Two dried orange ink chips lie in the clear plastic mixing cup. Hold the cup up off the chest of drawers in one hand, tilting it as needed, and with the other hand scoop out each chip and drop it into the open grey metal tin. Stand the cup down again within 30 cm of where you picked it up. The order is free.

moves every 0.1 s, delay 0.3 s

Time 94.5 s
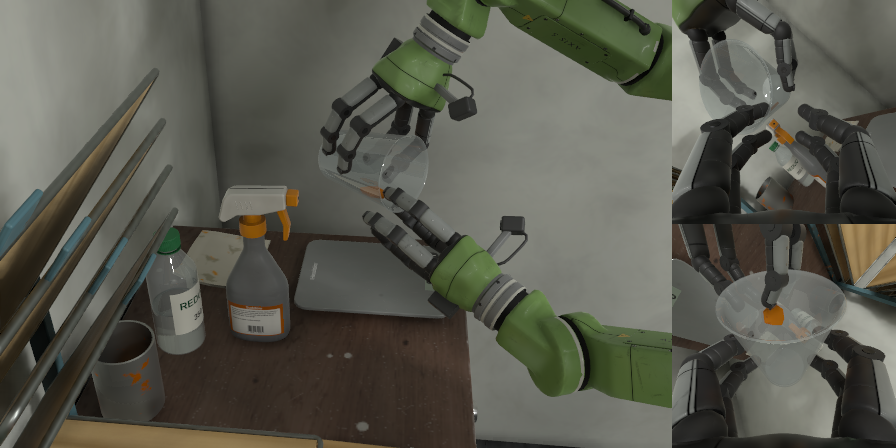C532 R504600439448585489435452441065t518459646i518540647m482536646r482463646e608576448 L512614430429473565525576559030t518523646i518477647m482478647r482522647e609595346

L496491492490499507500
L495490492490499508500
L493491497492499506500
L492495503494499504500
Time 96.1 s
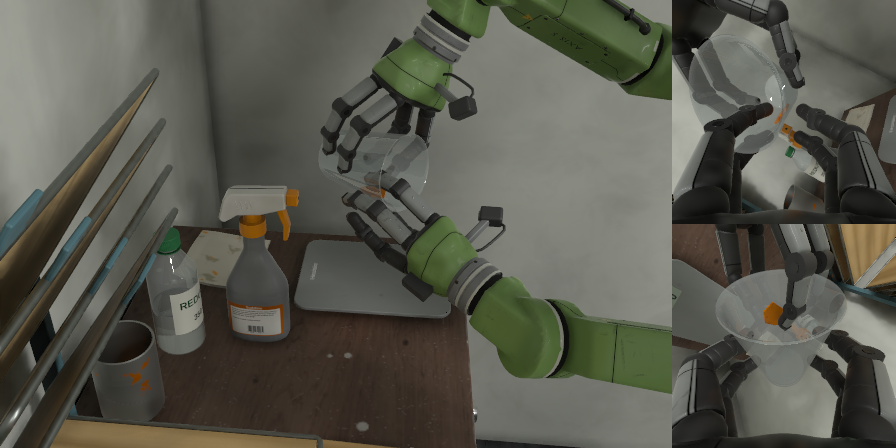C532 R504600439448585489435452441065t518459646i518540647m482536646r482463646e608576448 L505610431431477569514589543023t518520647i518481647m482481647r482519647e607595348

Lt500499500i500506500m500506500r500494500
Li500506500m500506500r500494500
L500499500501499501500i500502499m500506499r500494499
Lt500497499i500503499m500504499r500496499
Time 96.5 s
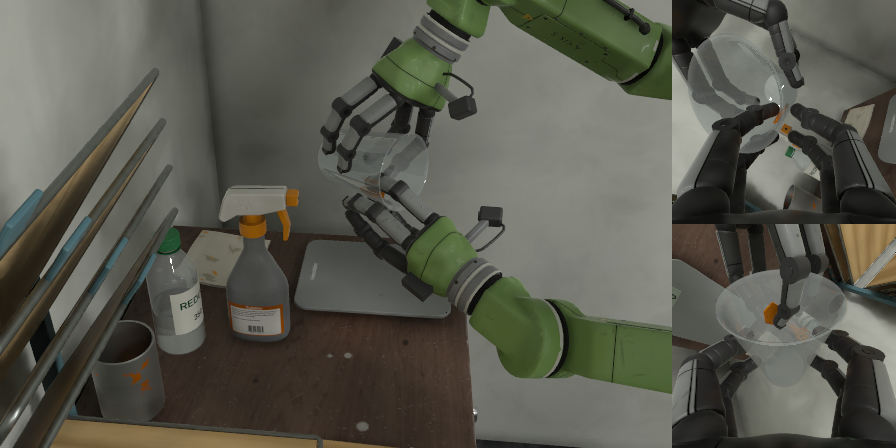C532 R504600439448585489435452441065t518459646i518540647m482536646r482463646e608576448 L505610431431477569514589543010t518514648i518488647m482489647r482512647e607595348

L501500500500500500500t500494498i500505498m500503498r500497498
hold
L501499499t500496499m500502499r500498499
hold
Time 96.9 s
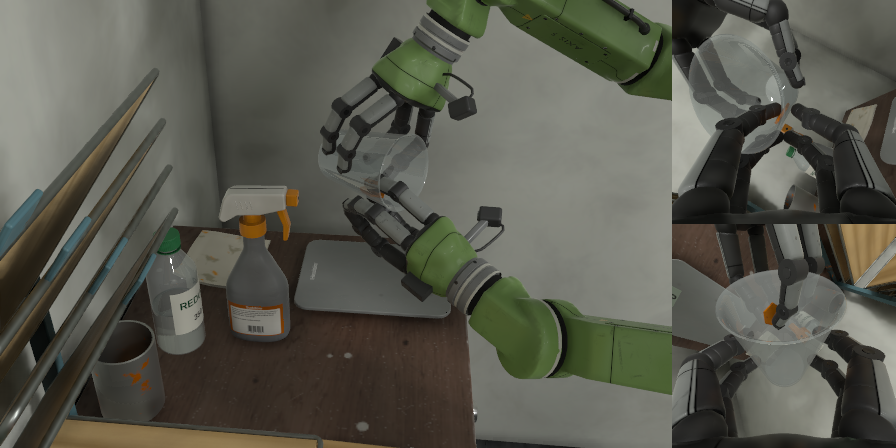C532 R503600439448585490435452441065t518459646i518540647m482536646r482463646e608576448 L505610431431477568513589544008t518514647i518490647m482493646r482507646e607595348

hold
L502500498
L504500496
L506500494
R501499500 L507500493
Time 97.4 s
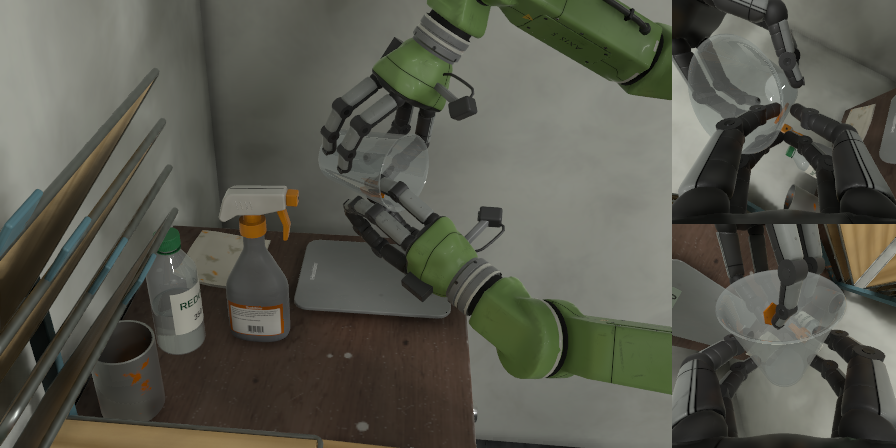C532 R504600439448585489435452441065t518459646i518540647m482536646r482463646e608576448 L505610431431477568513589544008t518514647i518490647m482493646r482507646e607595348

L508500493
L508500493
L507500494
L505500495
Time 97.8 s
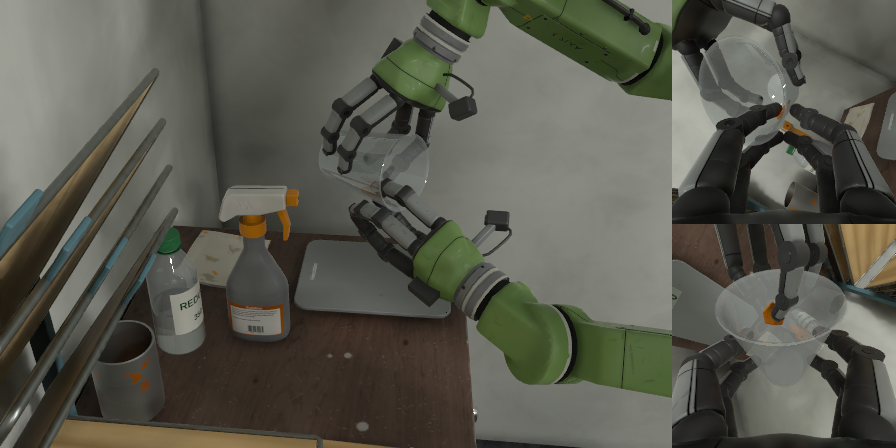C532 R504600439448585489434452441065t518459646i518540647m482536646r482463646e608576448 L507610429431477568513589544007t518513647i518490647m482493646r482507646e609595347

hold
L502499499t501498499
Lt501497498i500504498m500503499r500497499
hold
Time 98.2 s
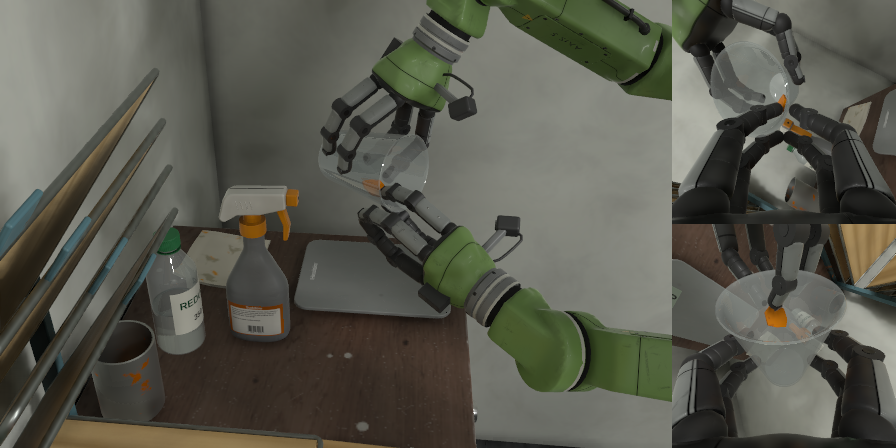C532 R504600439448585490435452441065t518459646i518540647m482536646r482463646e608576448 L509610426431477568513589544005t518513647i518491647m482493646r482507646e612594345

Lt500498499i500503499m500502499r500498499
Lt500499500i500501500m500501500r500499500
Lt500501500i500499500m500499500r500501500
Lt500502500i500498500m500498500r500502500
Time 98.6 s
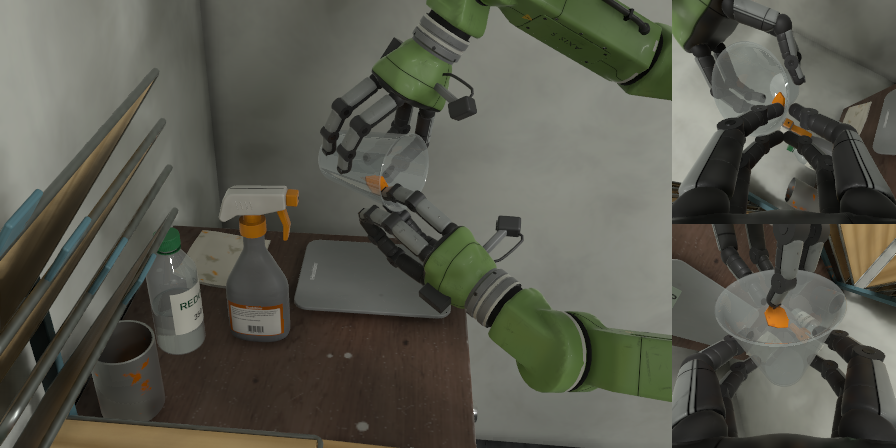C532 R504600439448585489435452441065t518459646i518540647m482536646r482463646e608576448 L509610426431477568513589544004t518512646i518492646m482493646r482507646e612594345

Lt500502500i500497500m500498500r500502500
Lt500503500i500497500m500497500r500503500
Lt500505500i500493500m500492500r500508500
Lt500509500i500488500m500487500r500513500
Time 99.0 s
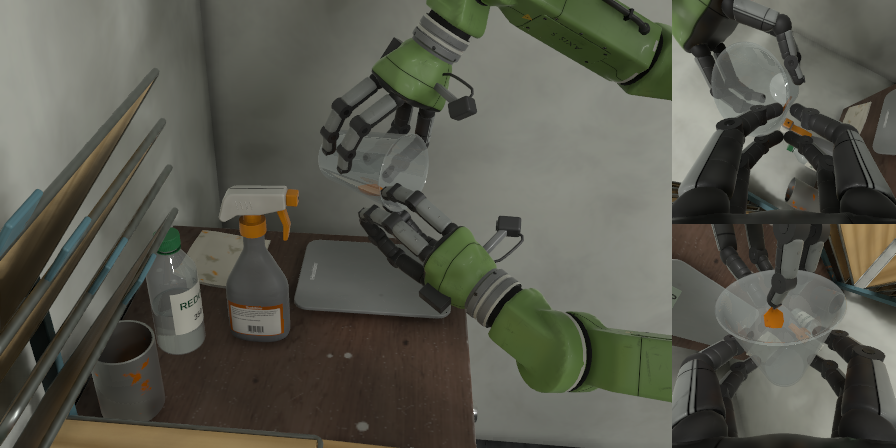C532 R504600439448585489435452441065t518459646i518540647m482536646r482463646e608576448 L509610426431477568513589544007t518514646i518491647m482492646r482508646e612594345

Lt500506500
hold
hold
hold
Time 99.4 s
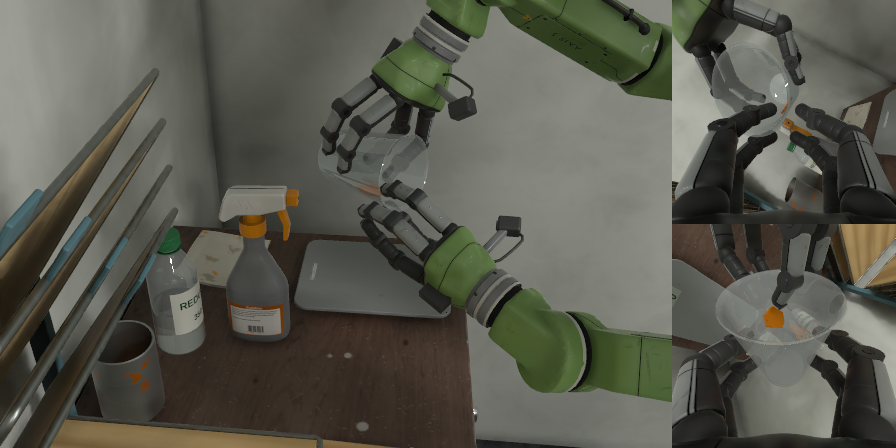C532 R503600439448585489435452441065t518459646i518540647m482536646r482463646e608576448 L509610426431477568513589544023t518521647i518482647m482482646r482518646e612594345

hold
hold
hold
L501499500
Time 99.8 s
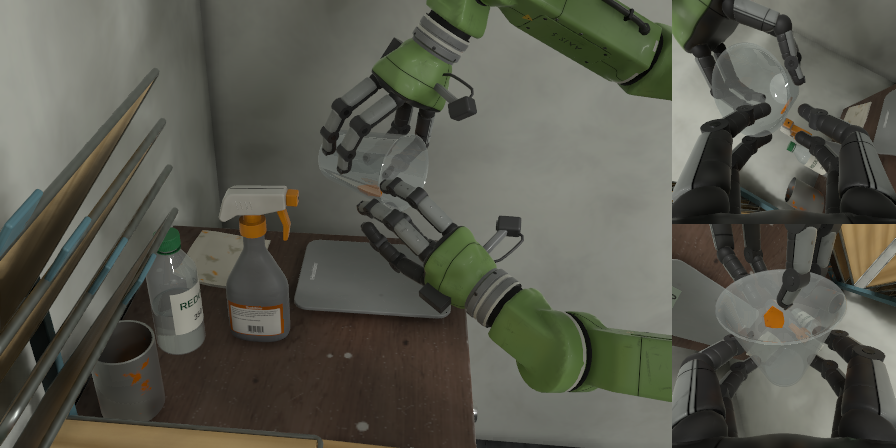C532 R504600439448585489435452441065t518459646i518540647m482536646r482463646e608576448 L509610426431477568513589544029t518523647i518477647m482478646r482522646e612594345

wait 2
L501499502500502497500t500495500i500505500m500504500r500496500
L501499504500503493500t500497499i500504499m500503499r500497499
L500499505499504491500t500499500i500502500m500501500r500499500
L500499506499504490500t500499500i500502500m500501500r500499500
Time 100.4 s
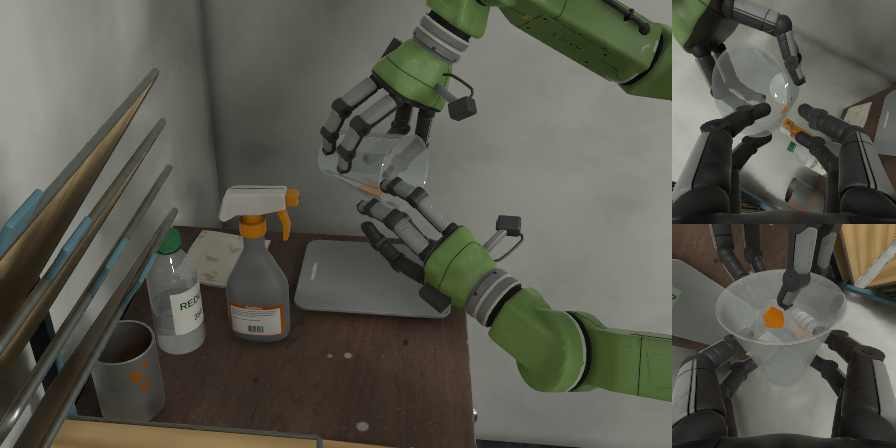C532 R504600439448585489435452441065t518459646i518540647m482536646r482463646e608576448 L509610426431477568513589544029t518523647i518477647m482478646r482522646e612594345

L500500506499504490500t500498500i500503499m500502500r500498500
L501500506499505489500t501500500i500501500m500499500r500501500
L500499506499505489500t500498500i500503500m500502500r500498500
L499500506499504490500t500499501i500499501m500501501r500499501
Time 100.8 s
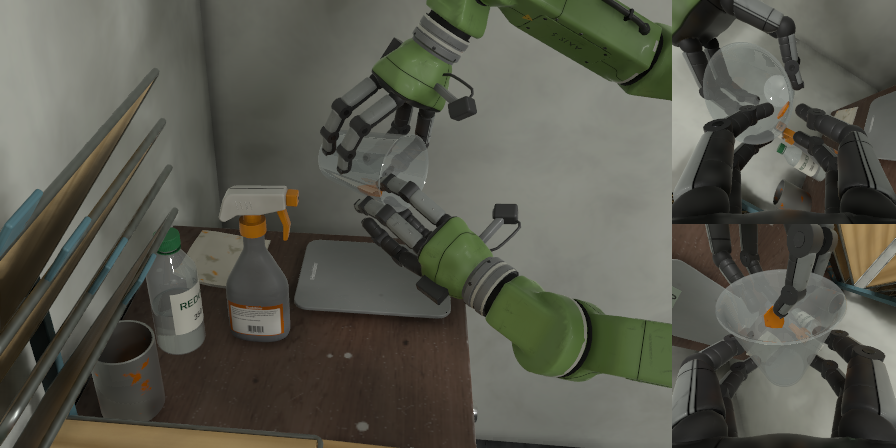C532 R504600439448585489435452441065t518459646i518540647m482536646r482463646e608576448 L509610429432486572527587542023t518520646i518481646m482480646r482520646e613593345

L496500508499503493500t500498500i500502500m500503500r500497500
L493501510499502495500t500501500i500499500m500500501r500500501
L491501510t500501500
L492502509m500499500r500501500
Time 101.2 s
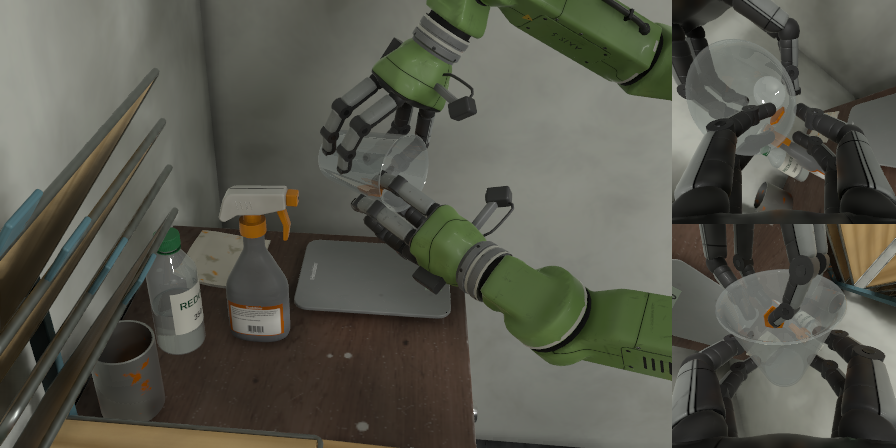C532 R504600439448585489435452441065t518459646i518540647m482536646r482463646e608576448 L508611432436497577542582539018t519518647i518483646m482482646r482518646e612591345

L494503508
L496504506
L500502501
L504501496
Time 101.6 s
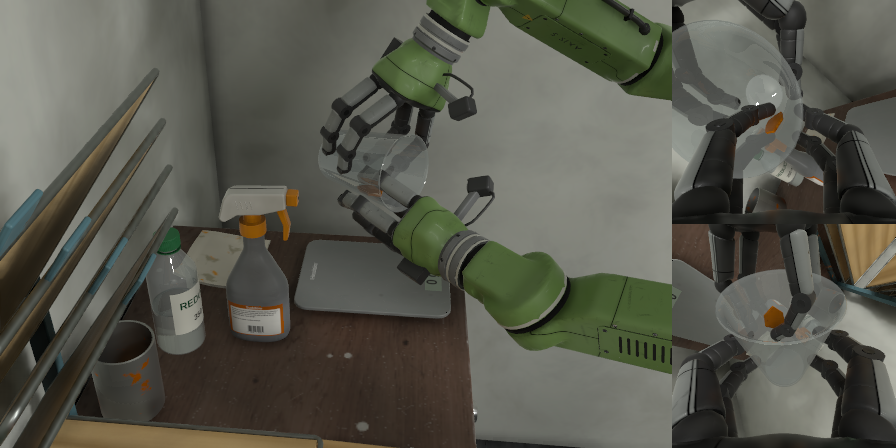C532 R503600439448585490435452441065t518459646i518540647m482536646r482463646e608576448 L504612436437500578547580538020t519518647i518482646m482482647r482518647e607591348

L506499494
L508499493
L508499492
L508500492
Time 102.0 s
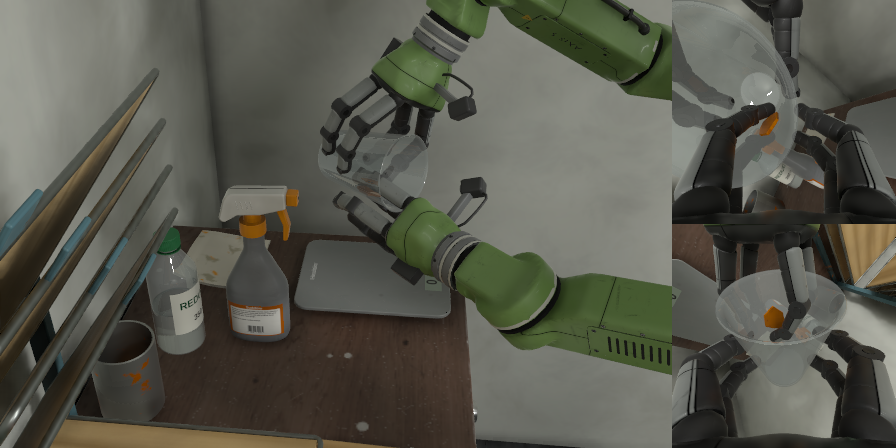C532 R503600439448585489435452441065t518459646i518540647m482536646r482463646e608576448 L504613437437500578547580538020t519518647i518482646m482482646r482518646e606591349

L508499492
L508499492
L507499494
L506499495
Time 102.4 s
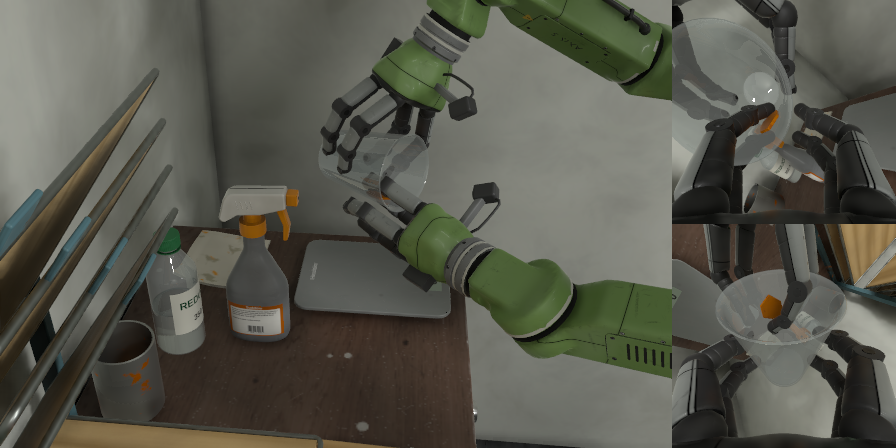C532 R504600439448585489435452441065t518459646i518540647m482536646r482463646e608576448 L507613434437500578547580537020t519518647i518482646m482482646r482518646e609591347

hold
hold
hold
hold
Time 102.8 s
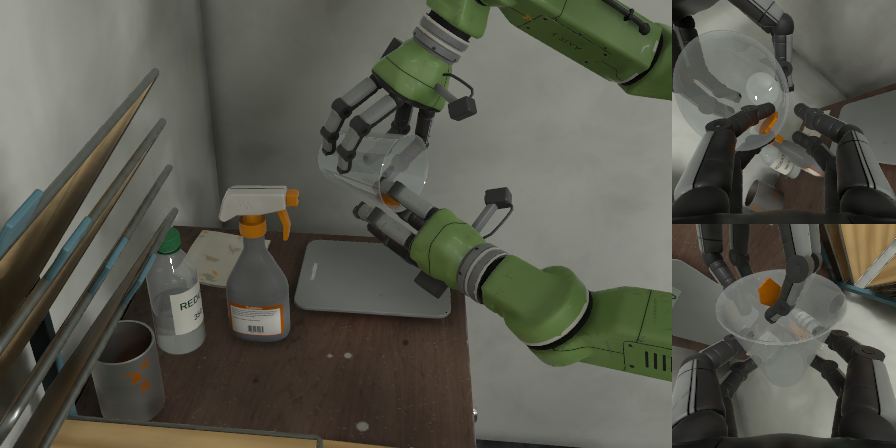C532 R504600439448585489435452441065t518459646i518540647m482536646r482463646e608576448 L509613431437500578547580537020t519518647i518482646m482482646r482518646e613590345

L502499498
L504499497
L505500496
L505500496
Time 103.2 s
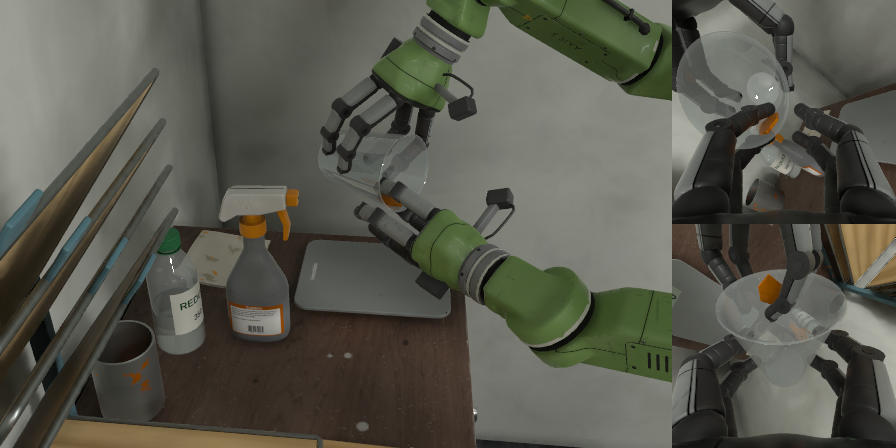C532 R503600439448585489435452441065t518459646i518540647m482536646r482463646e608576448 L510613431437500578547580538020t519518647i518482646m482482646r482518646e613590345

L505499496
L504498497
L502497498
L501496499
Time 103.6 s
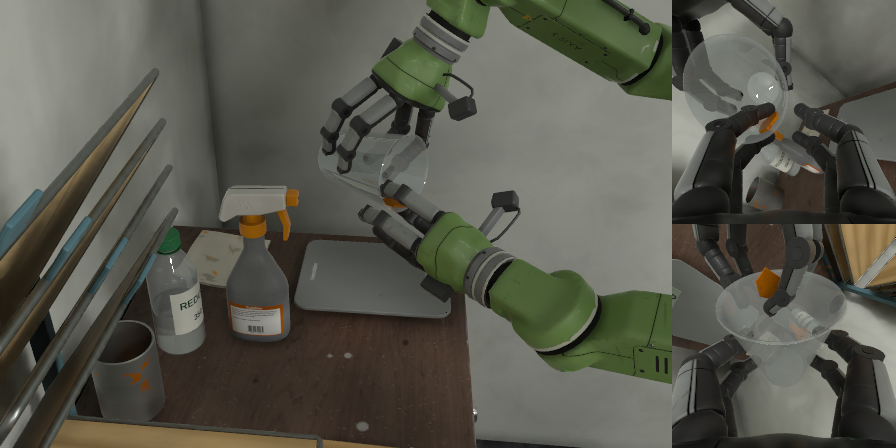C532 R504600439448585489435452441065t518459646i518540647m482536646r482463646e608576448 L511613429437500578547580538020t519518647i518482646m482482646r482518646e614590344

L501495498498501502500
L500496496495503503500
L500496494494503504500
L501497494493503504500
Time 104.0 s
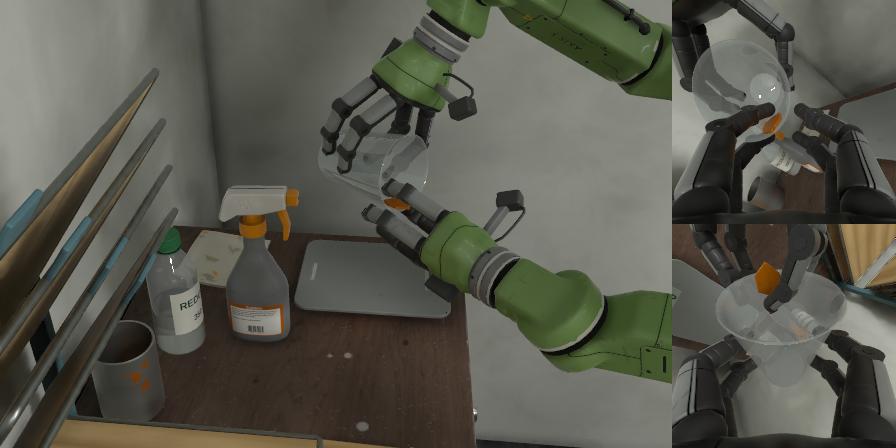C532 R504600439448585489435452441065t518459646i518540647m482536646r482463646e608576448 L512612429437500578547580538020t519518647i518482646m482482646r482518646e616589343

L501497494493504504500
L500498494493504504500
L501498495493504504500
L501498495493503504500e501500501
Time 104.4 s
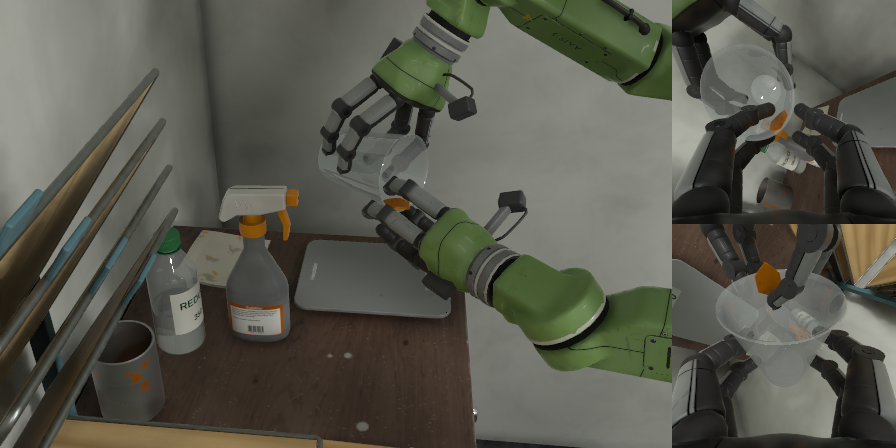C532 R504600439448585489435452441065t518459646i518540647m482536646r482463646e608576448 L512611427440504580544585528020t519518647i518482646m482482646r482518646e616588344

L501498494493503504500e502500501
L501497495493504504500e500498502
L501498495494503503500e500497502
L501499496495502503500e500499501
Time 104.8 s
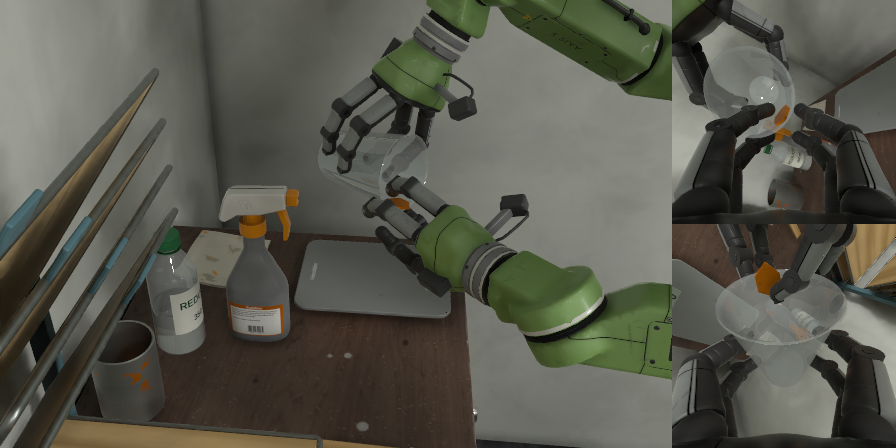C532 R504600439448585489435452441065t518459646i518540647m482536646r482463646e608576448 L512610424445510583539591515020t519518647i518482646m482482646r482518646e617587345

L501499498497502502500e500500501
hold
hold
hold
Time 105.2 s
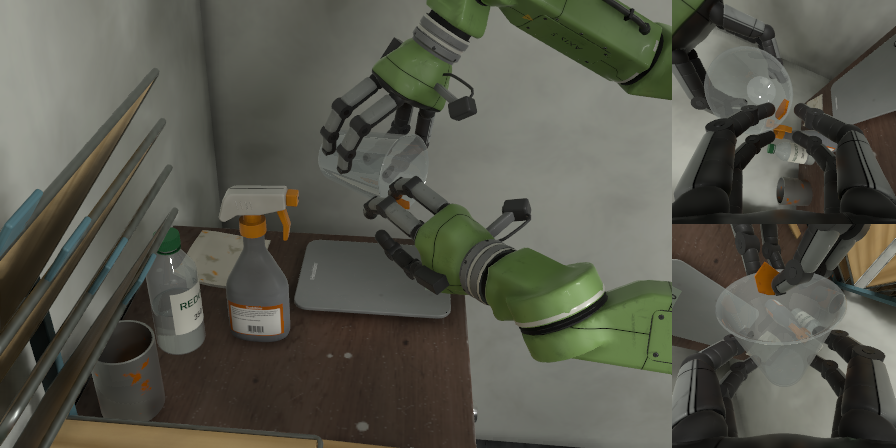C532 R504600439448585490435452441065t518459646i518540647m482536646r482463646e608576448 L512610422447515584536593506020t519518647i518482646m482482646r482518646e617586346

L500499501t500495500i500505500m500505500r500495500
L498499502
L498500502t500495500i500505500m500505500r500495500
Lt500495500i500505500m500505500r500495500
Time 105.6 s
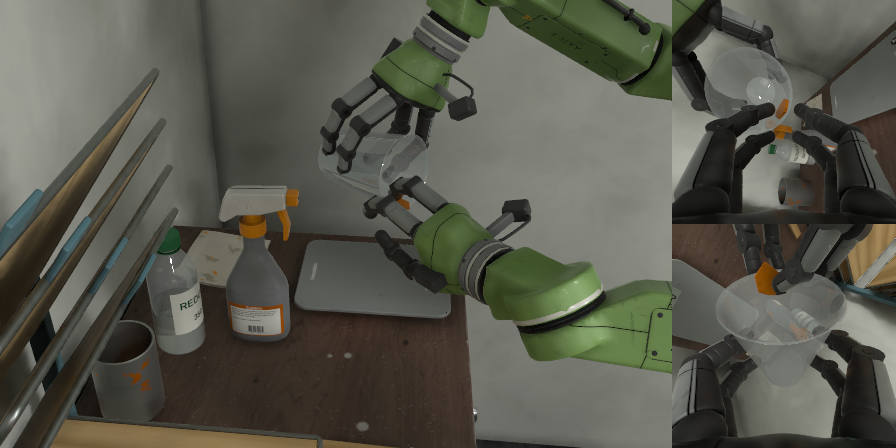C532 R504600439448585489435452441065t518459646i518540647m482536646r482463646e608576448 L512610422448515584536593505020t519518647i518482646m482482646r482518646e617586346

L501500500t500495500i500505500m500505500r500495500
Lt500495500i500505500m500505500r500495500
Lt500500499i500500499m500505500r500495500
Li500500499m500505500r500495500
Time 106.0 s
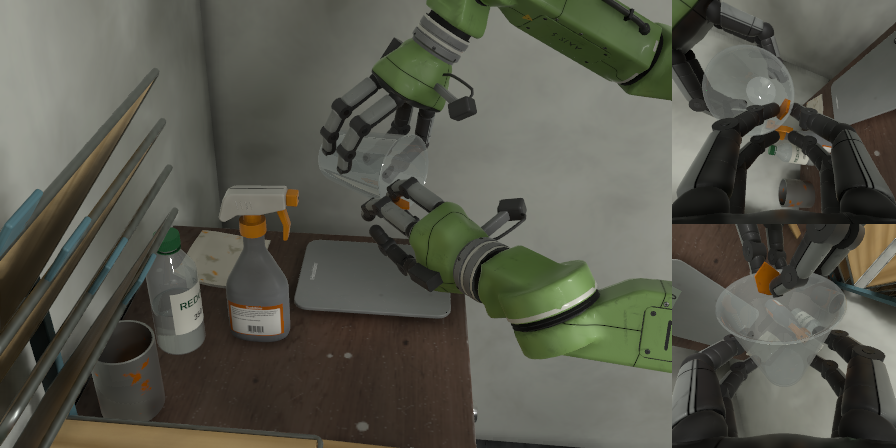C532 R503600439448585490435452441065t518459646i518540647m482536646r482463646e608576448 L511610423448515584536593505007t519511647i518488647m482488647r482512647e615586346

Lt500495498i500506498m500503499r500497499
Lm500502498r500498498
hold
hold
L502500499
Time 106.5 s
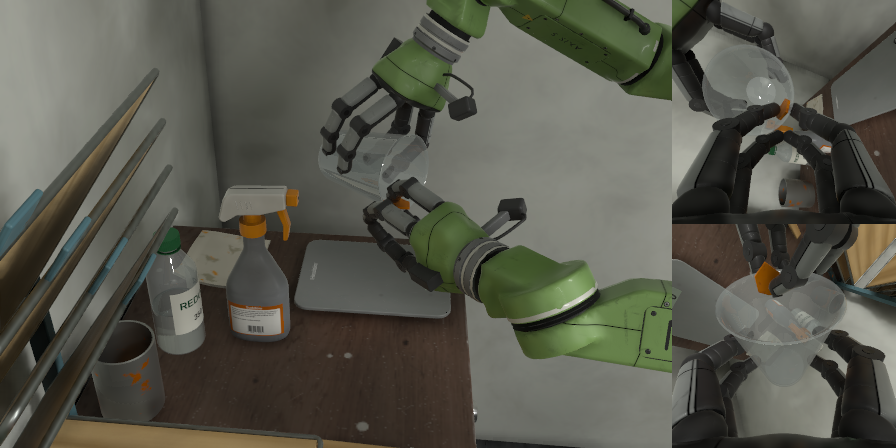C532 R504600439448585490435452441065t518459646i518540647m482536646r482463646e608576448 L511610423448515584536593505005t519510647i518489647m482493647r482507647e615586346

L503500498
L503499498
L503499498
L504499497
L504499497t500497499
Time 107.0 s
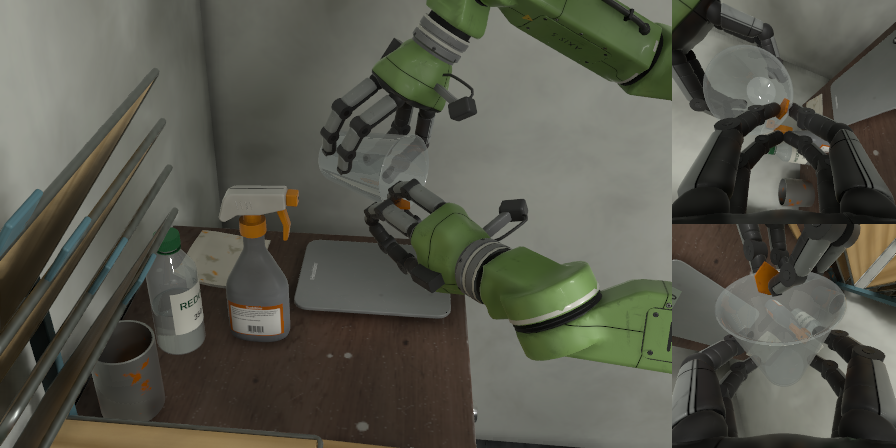C532 R504600439448585489435452441065t518459646i518540647m482536646r482463646e608576448 L511610422448515584536593505005t519509647i518488647m482493646r482507646e616586346

L503499497
L503499497
L503498497
hold
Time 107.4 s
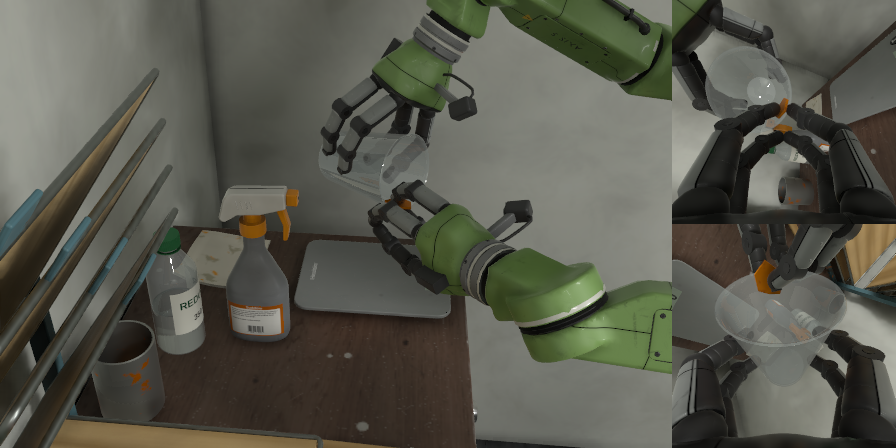C532 R504600439448585489435452441065t518459646i518540647m482536646r482463646e608576448 L512610422448515584536593505005t518509647i518488648m482493646r482507646e617586346

L502499499
Lt500497499
hold
hold
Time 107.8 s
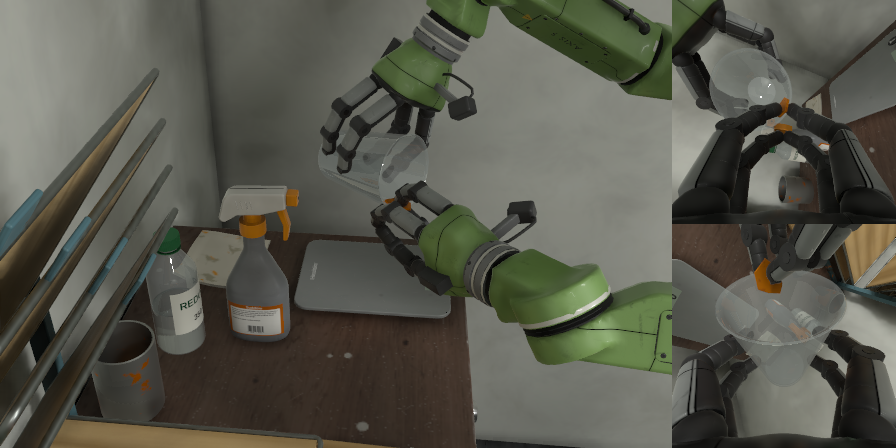C532 R504600439448585490435452441065t518459646i518540647m482536646r482463646e608576448 L513609421448515584536593505003t518509647i518490647m482493646r482507646e618586346

L500498500
L500496499
L501496498
L501496498
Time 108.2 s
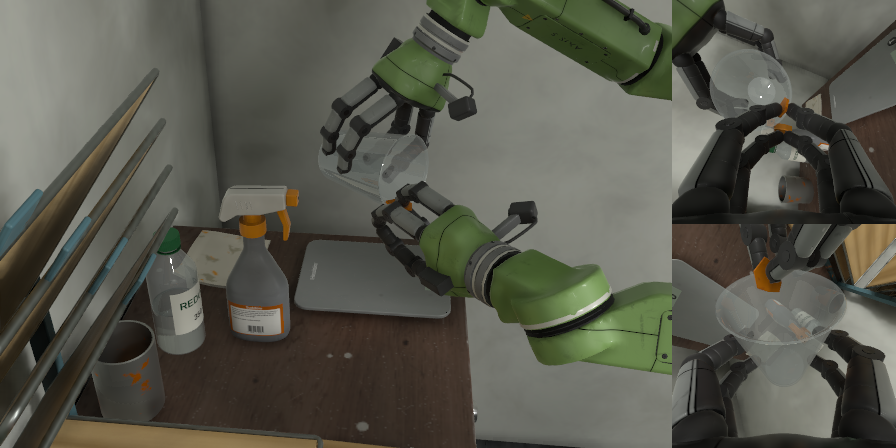C532 R504600439448585490435452441065t518459646i518540647m482536646r482463646e608576448 L513609421448515584536593505002t518509647i518490647m482493646r482507646e618586345

L502496497
L504496496
L505497495
L506497494
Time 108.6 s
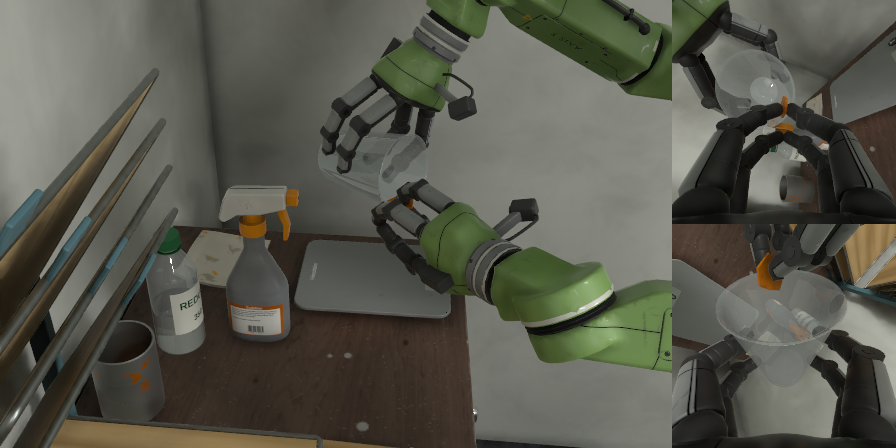C532 R503600439448585490435452441065t518459646i518540647m482536646r482463646e608576448 L513608420448515584536593505001t518508647i518491647m482493646r482507646e619585346

L508498492
L509498491
L509499492
L508499493
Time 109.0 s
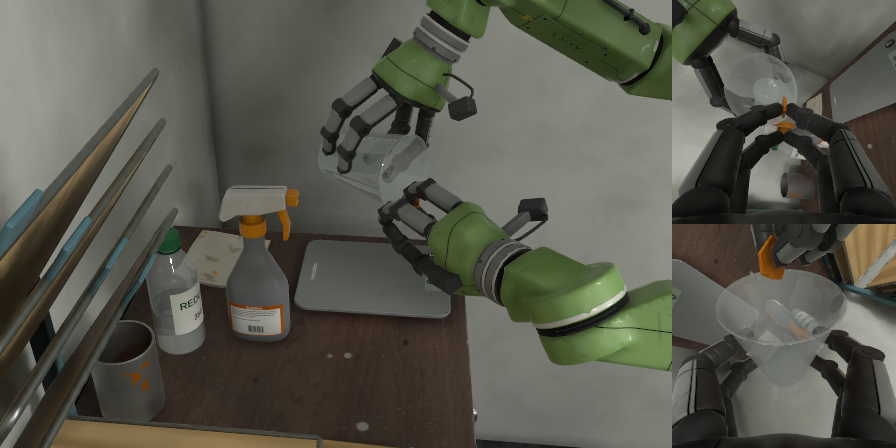C532 R504600439448585489435452441065t518459646i518540647m482536646r482463646e608576448 L515607417448515584536593505001t518508647i518491647m482493646r482507646e621585345

L505500496
hold
hold
hold
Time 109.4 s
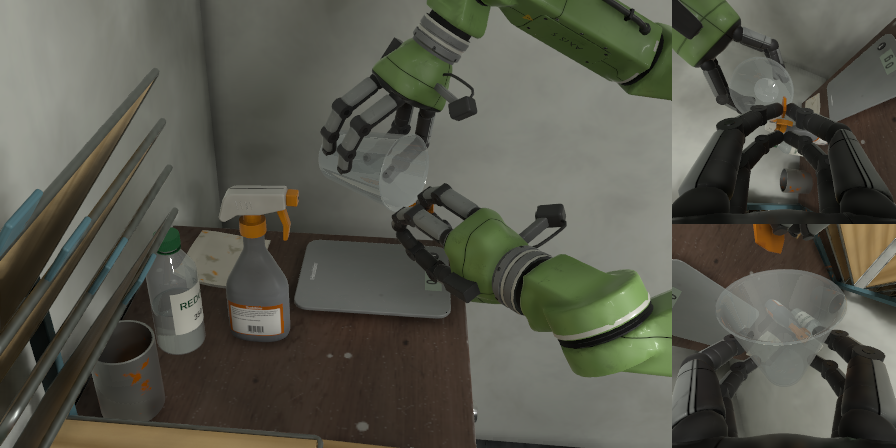C532 R504600439448585489435452441065t518459646i518540647m482536646r482463646e608576448 L519606414448515584536593505001t518508647i518491647m482493646r482507646e625584345

L503503496502495501500
L505507493505490503500
L506510490507487504500
L504511488508485504500
L501512488509484502500
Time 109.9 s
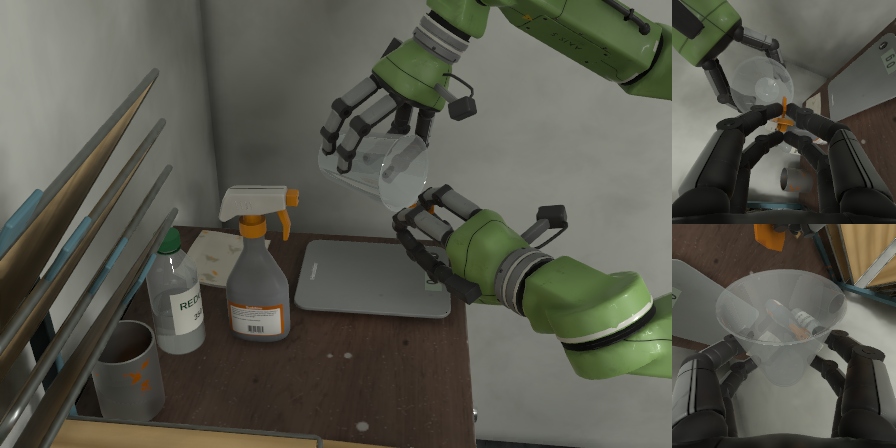C532 R503600439448585489435452441065t518459646i518540647m482536646r482463646e608576448 L519607414446514583535593507001t518508647i518491647m482493646r482507646e627584345

L497511489509485501500
L494510490508486499500
L492508491507487498500
L491506492507488498500
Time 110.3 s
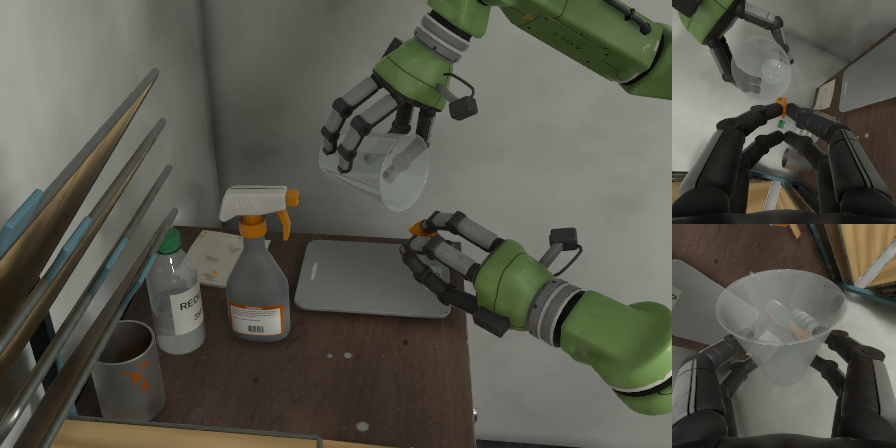C532 R504600439448585489435452441065t518459646i518540647m482536646r482463646e608576448 L520611409429502571527593525001t518508647i518491647m482493646r482507646e632585339

L488505493507488497500
L484506492508487495500
L479506491508486493500
L474505491508486492500i499503498
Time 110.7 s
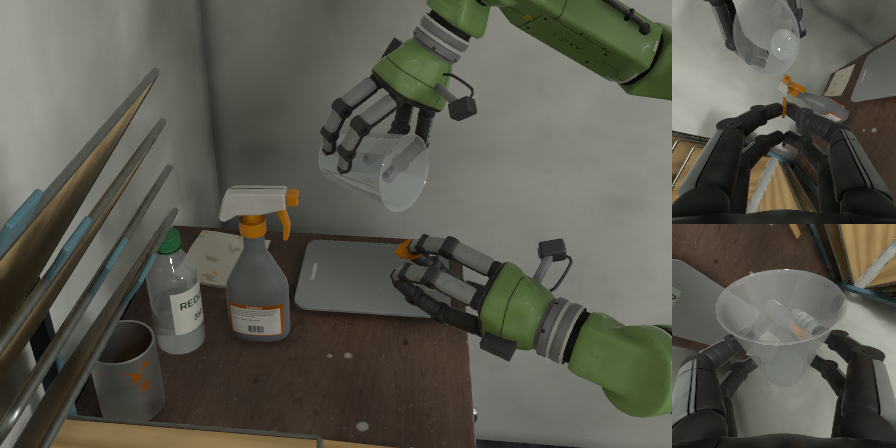C532 R504600439448585490435452441065t518459646i518540647m482536646r482463646e608576448 L515615404416496554522588541001t518508647i518491647m482493646r482507646e630589335

L470504492508486490500i499503498
L466503493508486488500i499503499e478503514
L464502494508486487500i499503499e477503517
L462501495507487486500i499503499
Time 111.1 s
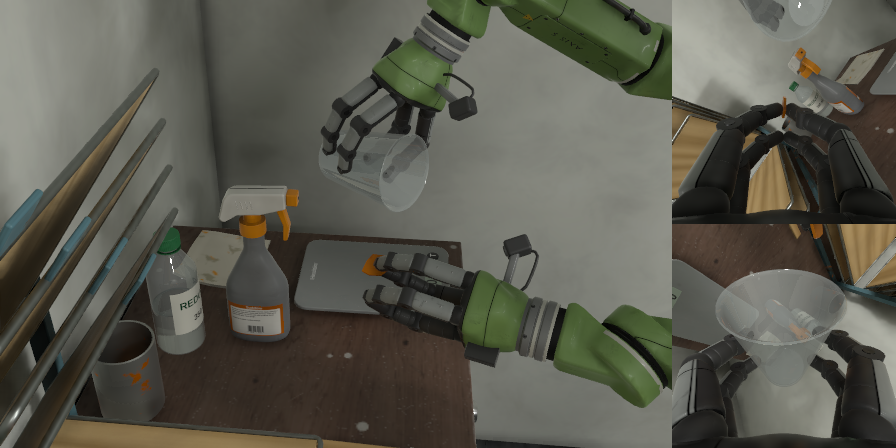C532 R504600439448585490435452441065t518459646i518540647m482536646r482463646e608576448 L507618401408499539522582554000t518508647i518492646m482493646r482507646e624591336

L461502496506488485500i499503499
L461501498505488485500i499503499
L460500499505489484500i499503499
L460500500505489483500i499503499
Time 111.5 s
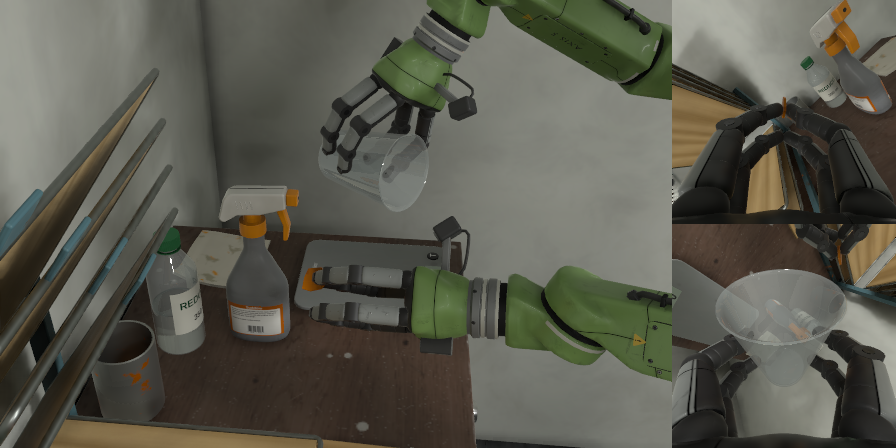C532 R504600439448585490435452441065t518459646i518540647m482536646r482463646e608576448 L492620398403513521524570567000t518508647i518491646m482493646r482507646e614592343

L459500501504490483500i498503499
L460501502503490483500i498503499
L460502503503490483500i498503499
L460503505503491482500i498503499
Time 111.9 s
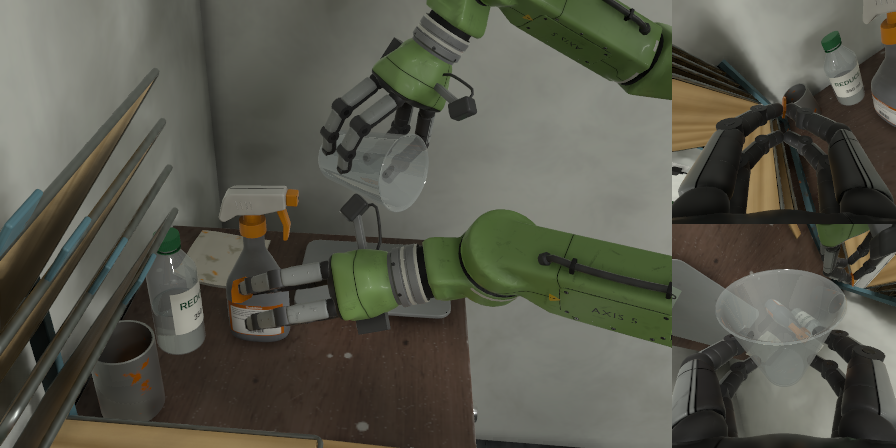C532 R504600439448585490435452441065t518459646i518540647m482536646r482463646e608576448 L474621397406533507526559577000t518508647i518491646m482493646r482507646e598587354

L461505508502491482500t500497499i498503499
L463508510502491483500i498503499
L469511512502491485500i498503499
L480516513502492488500t500498499i498503499
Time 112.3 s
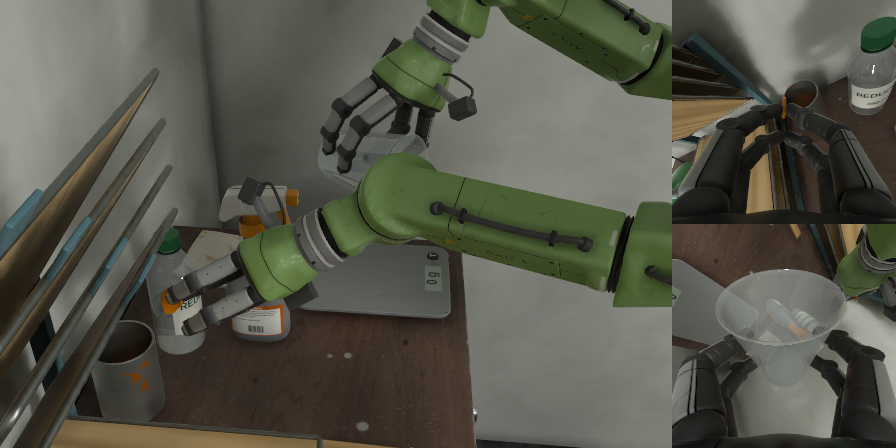C532 R504600439448585490435452441065t518459646i518540647m482536646r482463646e608576448 L456624398417555497528547583000t518508647i518492646m482493646r482507646e576578365

L491514511502494492500i498503499
L498506506i498503499
Li498503499
Li498503499
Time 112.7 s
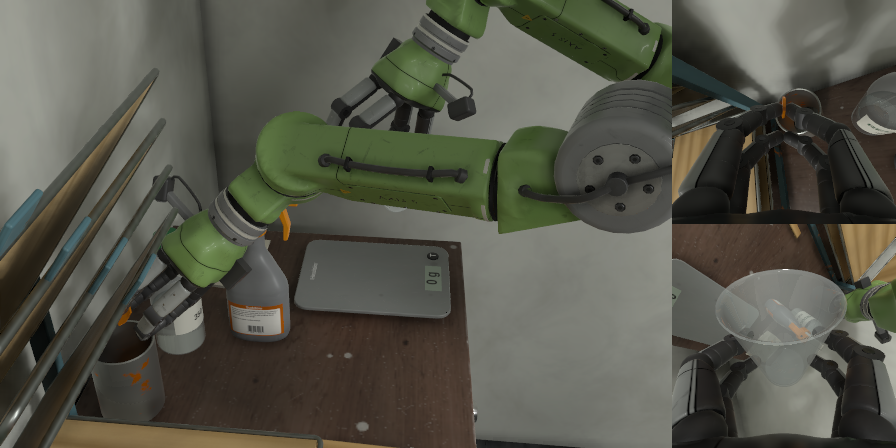C532 R503600439448585490435452441065t518459646i518540647m482536646r482463646e608576448 L442630402432572488526539588000t518507647i518491646m482493646r482507646e552564376

Li498503499
Li498503499
Li498503499
L500500499i498503499
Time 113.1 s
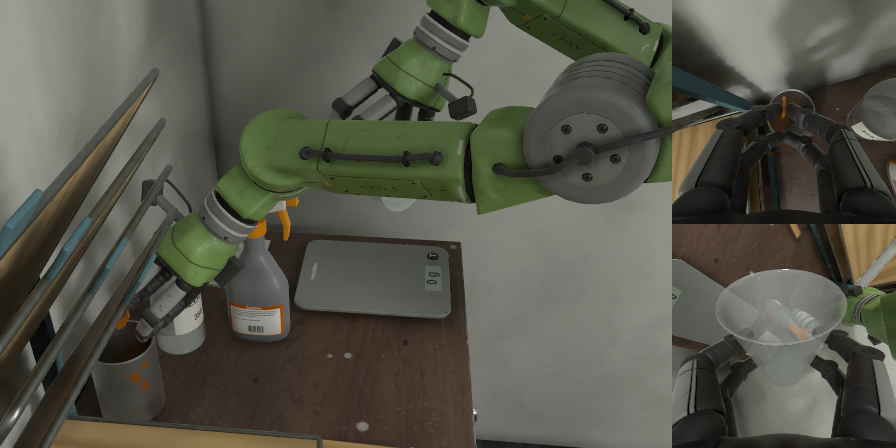C532 R504600439448585489435452441065t518459646i518540647m482536646r482463646e608576448 L441632404434574488525537589000t518507646i518491646m482493646r482507646e549562378

Li498503499
Li498503499
Li498503498
Li498503498
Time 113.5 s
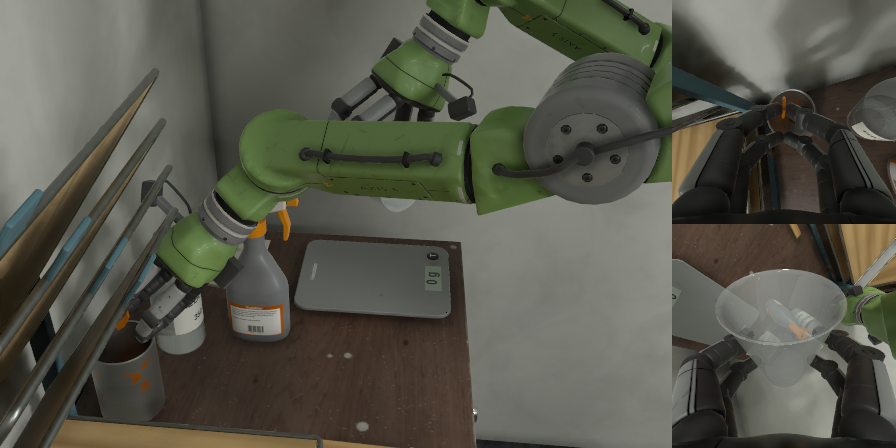C532 R503600439448585489435452441065t518459646i518540647m482536646r482463646e608576448 L441632404434574488525537589000t518507646i518491646m482493646r482507646e548561378

Li498503499
Lt500499500i499501500m500501500r500499500
Lt500501500i500500501m500499500r500501500
Lt500502500i500499500
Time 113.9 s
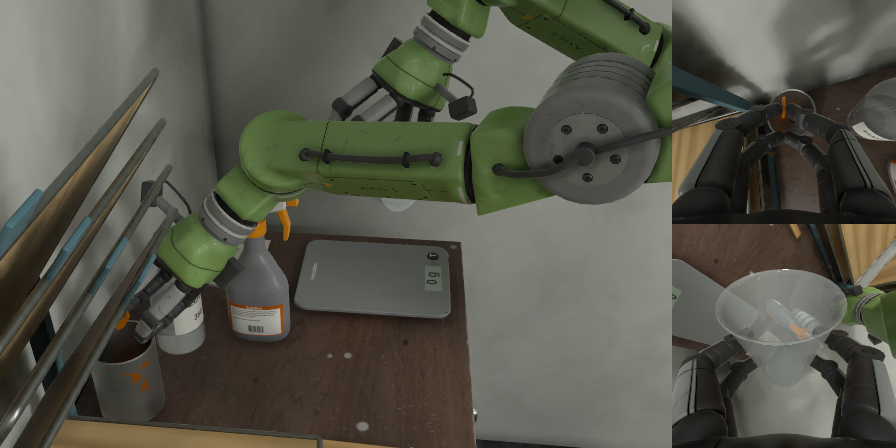C532 R504600439448585489435452441065t518459646i518540647m482536646r482463646e608576448 L441632404434574488525537589000t518507646i518491646m482493646r482507646e548561378

Lt500502500i500498500m500498500r500502500
Lt500503500i500497500m500497500r500503500
Lt500505500i500495500m500494500r500506500
Lt500510500i500490500m500489501r500511501
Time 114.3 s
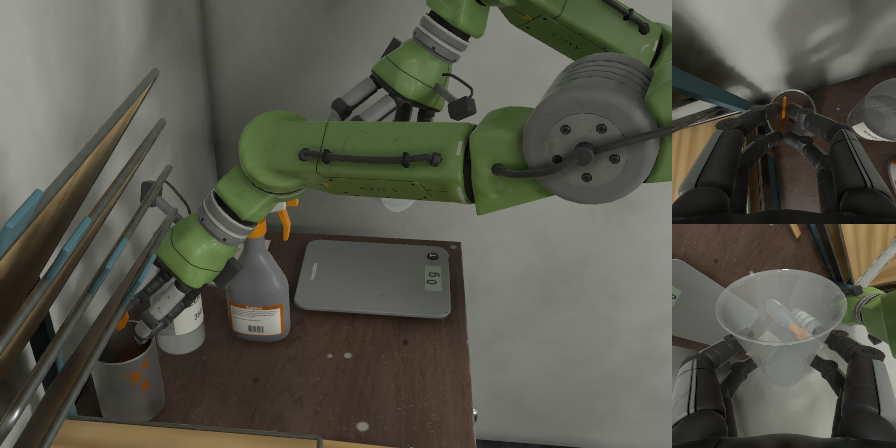C532 R503600439448585489435452441065t518459646i518540647m482536646r482463646e608576448 L441632404434574488525537589003t518509647i518490647m482492646r482508646e548561378

Lt500511500i500490500m500488501r500512501
hold
hold
hold
